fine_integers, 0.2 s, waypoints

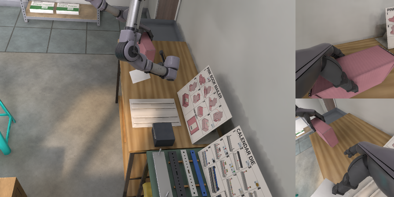R 160 -261 1020, -59 38 -71, 77 51 -38, 96, tips 15 -8 123, 26 106 124, 5 106 125, -11 40 66, -27 38 59. L 231 93 975, 2 -45 -89, -100 2 -4, 69, tips 20 3 125, 24 -81 126, 5 -80 126, -14 -80 123, -36 -83 107. Base. Camera -371 -1325 2039, 31 61 -73, 94 -31 14
16013,-26058,101968,-12638,-19899,-42,9600,1535,-789,12309,2596,10582,12429,500,10638,12527,-1131,4016,6593,-2710,3783,5900,23082,9261,97477,19403,-20028,4991,6877,1964,323,12535,2353,-8067,12611,500,-8041,12646,-1369,-7971,12250,-3557,-8261,10726,0,0,0

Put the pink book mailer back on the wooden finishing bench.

16020,-26044,101968,-12646,-19902,-53,9600,1521,-780,12312,2548,10507,12431,500,10586,12520,-1155,3969,6527,-2737,3777,5908,23110,9277,97563,19395,-20015,5003,5371,1924,-2570,12732,2253,-5872,12209,700,-6642,12244,-1171,-7190,12150,-4670,-7970,10724,-38,5,-6
